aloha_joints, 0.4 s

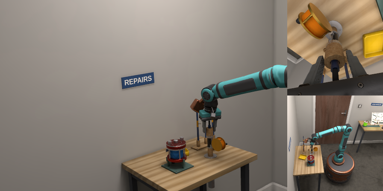R joints -18 -9 117 -8 62 33, 572 136 156, 21 -5 -98, 22 98 -1, 48. Base. Camera -817 1087 722, 90 -37 -20, -40 -92 -8
[-0.309, -0.165, 2.035, -0.131, 1.085, 0.577, 0.43, 0.000, 0.000, 0.000]

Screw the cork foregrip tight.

[-0.226, -0.171, 2.040, 0.107, 1.068, -0.484, 0.43, 0.000, 0.000, 0.000]
